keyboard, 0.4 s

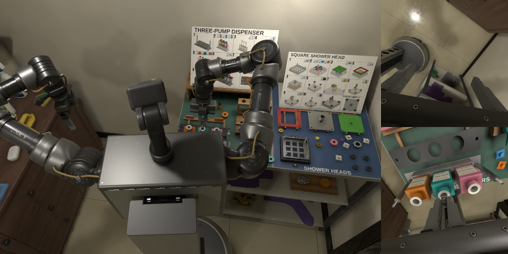R 1 1030 769, -4 97 -22, 99 1 -16, 11. L -543 890 725, 0 100 0, -17 0 99, 110. Base. Camera 2057, -4 81 59, 100 6 0

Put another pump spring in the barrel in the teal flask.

R> f1 w2 k8 j1 x3
